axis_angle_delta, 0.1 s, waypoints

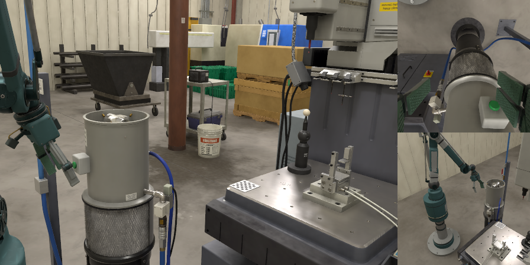R 599 81 85, 27 -27 -92, 71 71 1, 130. Camera -455 -394 519, 97 5 -26, 6 -100 3

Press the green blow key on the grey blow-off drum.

position: 0.2 -0.2 -0.8; rotation: 0.48 0.86 -0.15 0.8
